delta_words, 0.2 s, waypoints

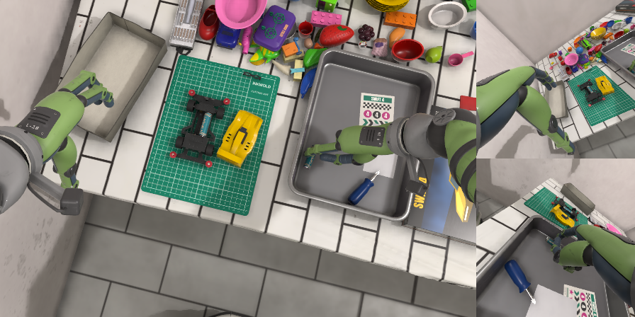R 215 906 200, 0 100 0, -96 0 26, 0, tips 35 91 109, 30 120 143, 5 30 67. L -210 633 155, 0 100 0, -24 0 -97, 118, tips 15 27 141, 23 -110 144, 6 -110 144. Camera 1480, 0 98 21, 100 0 0

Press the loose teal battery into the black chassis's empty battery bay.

R right 9 up 3 near 4 tipaway 0t500500500i500499500m500500500 L right 0 tipaway 0
